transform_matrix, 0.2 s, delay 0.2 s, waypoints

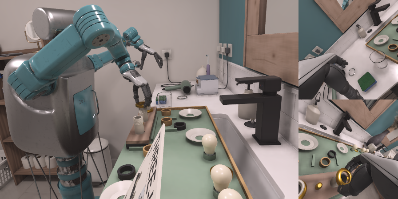R 424 -62 131, 0 0 -100, 70 -72 0, 51, tips 15 12 124, 24 79 125, 6 79 125. L 428 333 227, 0 0 -100, -100 0 0, 96, tips 15 12 123, 21 -106 124, 4 -106 125. Base. Camera 567 -836 368, -14 95 -28, 99 11 -9
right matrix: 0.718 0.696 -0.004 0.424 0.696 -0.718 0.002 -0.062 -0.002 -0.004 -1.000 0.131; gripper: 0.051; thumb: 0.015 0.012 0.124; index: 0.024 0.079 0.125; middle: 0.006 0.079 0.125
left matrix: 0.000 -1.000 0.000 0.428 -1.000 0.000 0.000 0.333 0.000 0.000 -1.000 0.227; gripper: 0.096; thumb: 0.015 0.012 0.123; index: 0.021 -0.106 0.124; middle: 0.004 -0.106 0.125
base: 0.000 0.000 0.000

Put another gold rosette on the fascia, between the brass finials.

right matrix: 0.716 0.698 0.001 0.425 0.698 -0.716 0.002 -0.062 0.002 0.000 -1.000 0.095; gripper: 0.038; thumb: 0.015 0.026 0.122; index: 0.024 0.072 0.125; middle: 0.006 0.072 0.124
